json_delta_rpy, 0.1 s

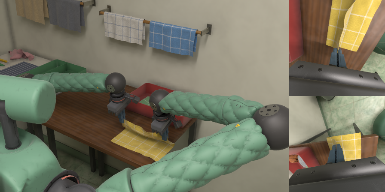R 648 -154 77, 25 0 -97, -97 -1 -25, 2. L 648 73 79, 20 0 -98, -98 -1 -20, 2. Camera -357 -710 903, 73 48 -48, 56 -83 2

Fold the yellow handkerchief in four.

{"right": {"position": {"x": -3.3, "y": 0.4, "z": -1.1}, "rotation": {"roll": -0.1, "pitch": -1.2, "yaw": 0.0}, "grip": 0.03}, "left": {"position": {"x": -3.7, "y": 0.5, "z": -1.3}, "rotation": {"roll": 0.1, "pitch": -1.4, "yaw": 0.2}, "grip": 0.03}}
